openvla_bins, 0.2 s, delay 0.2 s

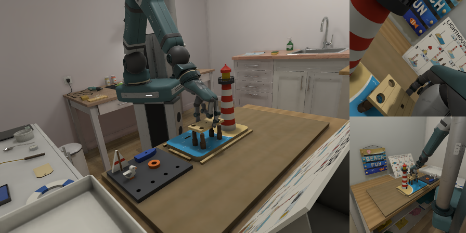R 103 16 707, 3 96 27, 65 18 -74, 35, tips 15 12 124, 15 81 126, 6 45 65. Base. Camera 1239, -12 -93 -34

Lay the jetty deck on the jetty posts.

129 132 128 128 128 128 54 128 128 128 128 128 128 128 128 128 128 128 128
